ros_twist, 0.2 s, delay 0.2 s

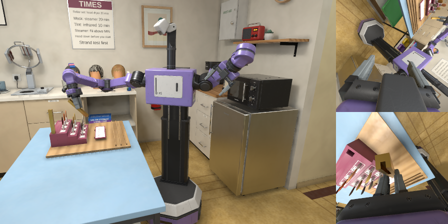R 342 -558 155, 5 27 -96, -100 -1 -5, 17. L 450 324 357, -39 -58 -72, -19 -71 67, 94. Base. Camera 1515 380 516, -93 -25 -27, -27 96 1

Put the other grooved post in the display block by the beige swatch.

right_twist: {linear: {x: 0.092, y: -0.071, z: 0.038}, angular: {x: -0.66, y: 0.25, z: -0.82}}
right_gripper: {position: 0.000}
left_twist: {linear: {x: 0.000, y: 0.000, z: 0.000}, angular: {x: 0.00, y: 0.00, z: 0.00}}
left_gripper: {position: 0.094}
cmd_vel: {linear: {x: 0.000, y: 0.000}, angular: {z: 0.00}}
